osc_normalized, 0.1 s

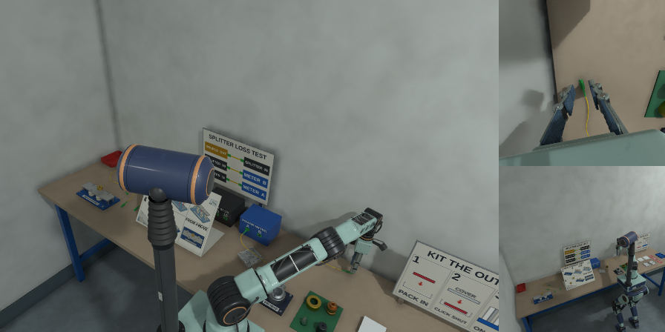R 661 -263 859, 0 1 -100, -97 -25 0, 34. Base. Camera -496 -318 1977, 74 41 -53, 52 -85 8

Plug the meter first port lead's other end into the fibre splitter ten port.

[0.000, 0.008, -0.014, -0.025, -0.009, 0.000, 0.51, 0.000, 0.000, 0.000]
